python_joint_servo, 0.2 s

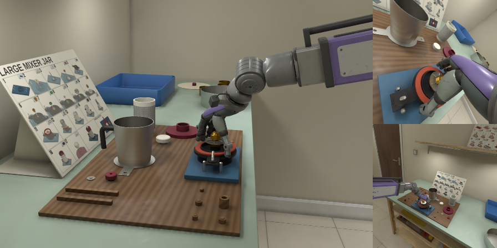R joints -7 75 31 -31 -51 57, 640 7 63, 0 0 -100, 81 -58 0, 93, tips 15 -15 119, 21 109 116, 4 111 120, -12 111 116, -28 106 96. Torso joints 694. Base. Camera 344 881 406, 37 -88 -30, -92 -40 2
arm.servo_j([-0.118, 1.314, 0.031, -0.547, -0.888, 0.997])
arm.gripper.move(0.093)
arm.move_thumb(0.015, -0.015, 0.119)
arm.move_index(0.021, 0.109, 0.116)
arm.move_middle(0.004, 0.111, 0.120)
arm.move_ring(-0.012, 0.111, 0.116)
arm.move_little(-0.028, 0.106, 0.096)
torso.move(0.694)
base.move(0.000, 0.000, 0.000)

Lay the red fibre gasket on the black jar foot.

arm.servo_j([-0.110, 1.341, 0.027, -0.507, -0.911, 0.949])
arm.move_thumb(0.015, -0.013, 0.120)
arm.move_index(0.021, 0.107, 0.117)
arm.move_middle(0.004, 0.109, 0.121)
arm.move_ring(-0.012, 0.110, 0.117)
arm.move_little(-0.028, 0.104, 0.097)
